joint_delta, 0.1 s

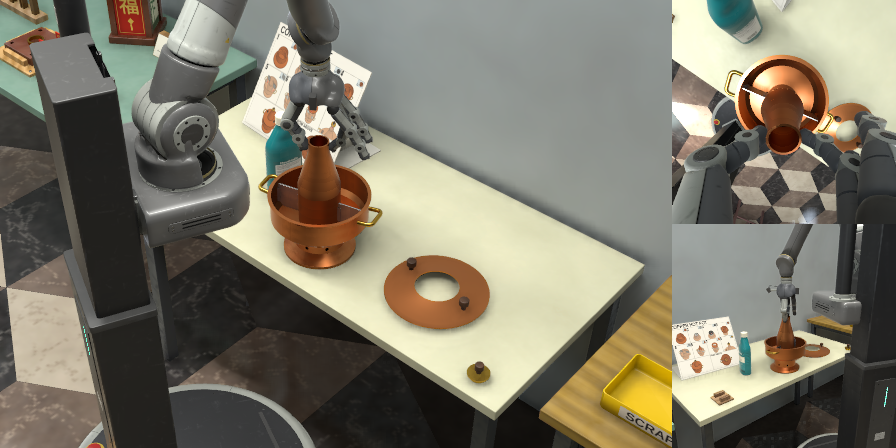R joints -10 24 22 131 -31 31 73, 405 194 290, 2 -2 -100, 87 -49 3, 38, tips 0 -33 175, 30 100 175, 0 29 177, -30 99 175. Torso joints 852. Base. Camera -274 -1460 1546, 31 71 -64, 92 -40 0

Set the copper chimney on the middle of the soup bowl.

R500500500500501500499485t500518494i500500500m500473490r500500500 B500500500
